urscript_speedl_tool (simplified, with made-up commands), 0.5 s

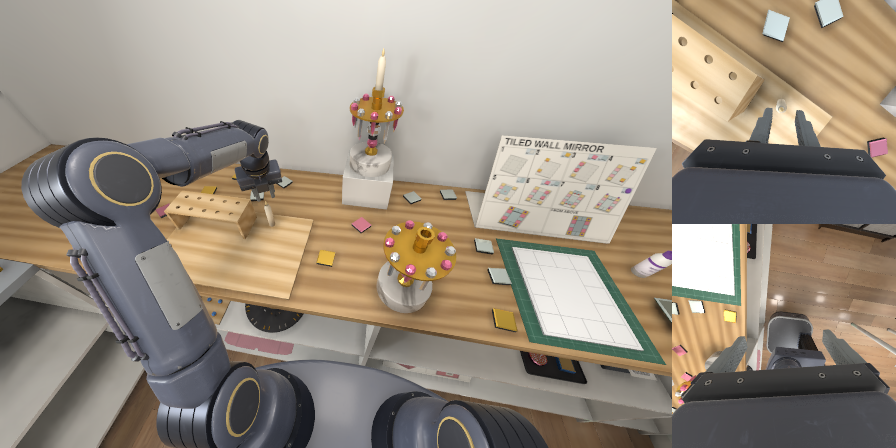R 499 311 -1, 0 100 0, 7 0 -100, 110. L -215 503 553, -9 97 24, 94 0 35, 32. Base. Head 8 49. Camera 1504, 0 75 66, 100 0 0

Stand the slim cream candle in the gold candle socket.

right: speedl(in_tool([0.000, 0.000, 0.000, 0.00, 0.00, 0.00]), a=5)
right: rq_move(0)
left: speedl(in_tool([0.007, -0.009, 0.005, 0.01, 0.00, -0.02]), a=5)
left: rq_move(180)
set_base([0.000, 0.000, 0.000])
set_head([0.00, 0.00])
